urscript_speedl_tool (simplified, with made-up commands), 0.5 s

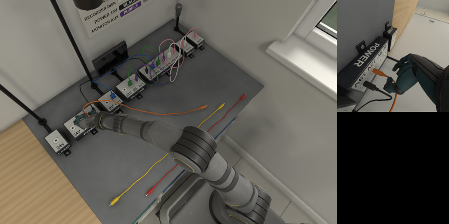R -294 770 363, -44 50 75, -87 -2 -50, 12, tips 14 22 90, 14 56 91, 6 37 62. Base. Camera 1655, 4 90 44, 100 -5 0

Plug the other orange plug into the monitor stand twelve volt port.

speedl(in_tool([-0.050, -0.087, -0.170, 0.18, 0.21, 0.17]), a=5)
rq_move(216)
set_thumb([0.000, 0.000, 0.000])
set_index([0.000, 0.000, 0.000])
set_middle([0.000, 0.000, 0.000])
set_base([0.000, 0.000, 0.000])
